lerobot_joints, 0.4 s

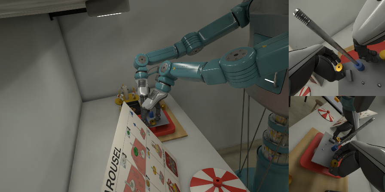R joints 65 15 -49 41 82 -71 -70, 597 -136 880, 0 0 -100, 19 98 0, 30, tips 15 24 124, 24 69 125, 6 70 125. L joints 73 -9 -87 50 31 -83 96, 585 -13 881, 0 0 -100, -86 -51 0, 32, tips 16 -23 124, 24 -70 126, 6 -70 125. Torso joints 346. Base. Camera 624 678 1338, -3 -90 -44, -99 9 -13
{"right_j1.pos": 65.4, "right_j2.pos": 15.1, "right_j3.pos": -49.1, "right_j4.pos": 40.8, "right_j5.pos": 82.0, "right_j6.pos": -71.1, "right_j7.pos": -69.8, "right_grip.pos": 32, "right_thumb_x.pos": 15.1, "right_thumb_y.pos": 24.2, "right_thumb_z.pos": 124.4, "right_index_x.pos": 23.9, "right_index_y.pos": 69.2, "right_index_z.pos": 125.1, "right_middle_x.pos": 6.4, "right_middle_y.pos": 69.8, "right_middle_z.pos": 125.4, "left_j1.pos": 72.7, "left_j2.pos": -8.6, "left_j3.pos": -87.0, "left_j4.pos": 49.6, "left_j5.pos": 30.9, "left_j6.pos": -82.6, "left_j7.pos": 96.2, "left_grip.pos": 33, "left_thumb_x.pos": 15.7, "left_thumb_y.pos": -23.3, "left_thumb_z.pos": 124.0, "left_index_x.pos": 23.7, "left_index_y.pos": -69.9, "left_index_z.pos": 125.5, "left_middle_x.pos": 6.1, "left_middle_y.pos": -69.7, "left_middle_z.pos": 125.2, "t1.pos": 346.0, "forward.pos": 0.0, "left.pos": 0.0, "turn_left.pos": 0.0}

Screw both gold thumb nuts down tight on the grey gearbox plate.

{"right_j1.pos": 65.4, "right_j2.pos": 15.0, "right_j3.pos": -49.0, "right_j4.pos": 40.4, "right_j5.pos": 82.0, "right_j6.pos": -71.1, "right_j7.pos": -70.1, "right_grip.pos": 26, "right_thumb_x.pos": 15.1, "right_thumb_y.pos": 29.2, "right_thumb_z.pos": 124.4, "right_index_x.pos": 23.9, "right_index_y.pos": 65.2, "right_index_z.pos": 125.1, "right_middle_x.pos": 6.4, "right_middle_y.pos": 64.8, "right_middle_z.pos": 125.4, "left_j1.pos": 72.7, "left_j2.pos": -8.7, "left_j3.pos": -87.1, "left_j4.pos": 49.6, "left_j5.pos": 31.0, "left_j6.pos": -82.6, "left_j7.pos": 96.1, "left_grip.pos": 27, "left_thumb_x.pos": 14.7, "left_thumb_y.pos": -27.3, "left_thumb_z.pos": 124.0, "left_index_x.pos": 23.7, "left_index_y.pos": -64.9, "left_index_z.pos": 125.5, "left_middle_x.pos": 6.1, "left_middle_y.pos": -65.7, "left_middle_z.pos": 125.2, "t1.pos": 346.0, "forward.pos": 0.0, "left.pos": 0.1, "turn_left.pos": 0.0}
